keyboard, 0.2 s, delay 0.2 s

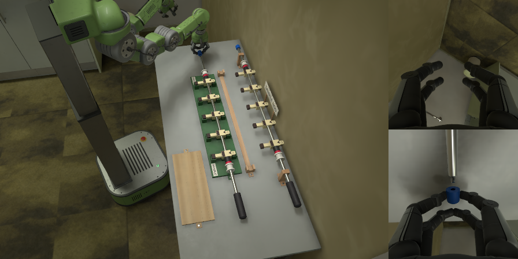R 17 1180 1391, -2 99 12, -99 0 -17, 18, tips 19 -17 145, 18 17 146, -18 5 141, -18 -4 141. L -176 1131 1717, 5 79 61, -80 40 -45, 41, tips 18 28 147, 18 -28 147, -18 -28 146, -18 28 147. Base. Camera 1231, -1 82 57, 100 1 0

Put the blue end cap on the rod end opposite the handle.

R> x15
